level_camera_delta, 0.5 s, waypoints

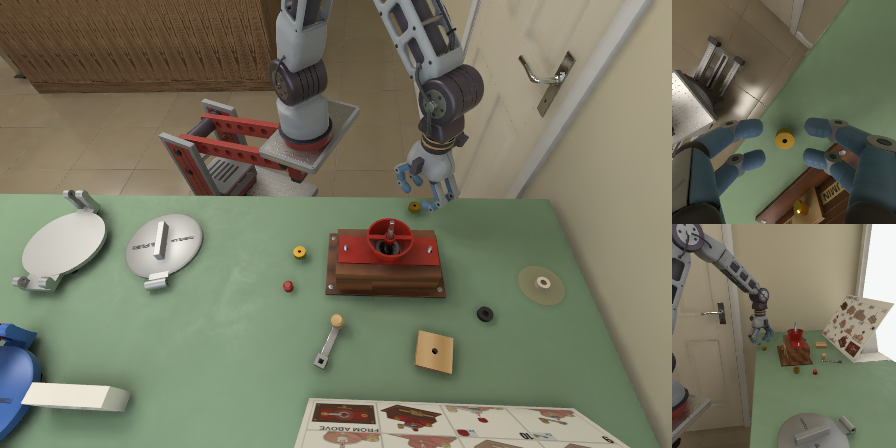R 172 552 467, -1 100 0, 59 1 -81, 40, tips 19 -28 131, 18 28 131, -18 28 131, -18 -28 130. Camera 593, -3 81 58, 100 4 0

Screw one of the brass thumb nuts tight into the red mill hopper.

R501535500500500500496t500502500i500498500m500498500r500503500
